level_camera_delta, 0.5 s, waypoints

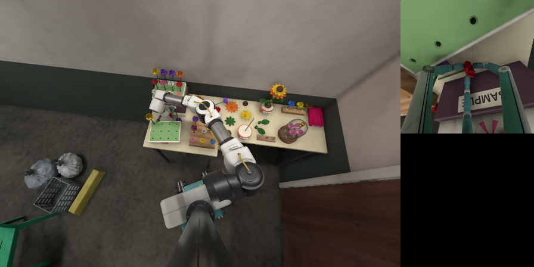R -235 1146 596, 13 95 27, -51 -17 84, 29, tips 0 -20 200, 18 11 199, -19 11 199. Base. Camera 1173, 0 93 36, 100 0 0

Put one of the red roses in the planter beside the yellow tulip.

R500500500500500500483t500507498i491494497m510495497 B500500500
